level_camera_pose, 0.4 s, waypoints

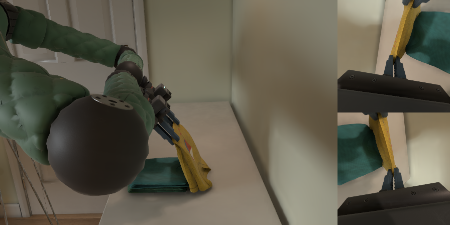R -7 383 841, 64 77 -1, 77 -64 -1, 6. L -2 383 964, 64 77 -1, -77 64 1, 6. Base. Camera 1314, -2 34 94, 100 5 0
R498596460564577499577436499006 L499596491564577499423564501006 B500500500

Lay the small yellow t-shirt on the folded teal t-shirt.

R473616461587550499550413499004 L474616491587550499450587500005
